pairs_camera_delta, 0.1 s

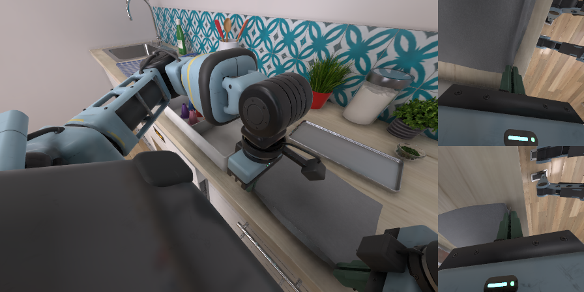R 202 204 232, -10 60 79, -76 47 -45, 3. L 72 91 343, 0 70 72, -77 46 -45, 3. Base. Head 49 46. Camera 1244, 0 -70 -72

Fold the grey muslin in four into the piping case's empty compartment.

R: position x=+28 y=-42 z=-10 grip=-3 | L: position x=+29 y=-42 z=-10 rotation rx=+0.1 ry=-0.3 rz=+0.3 grip=-3 | base forward=+0 left=+0 turn_left=+0.0
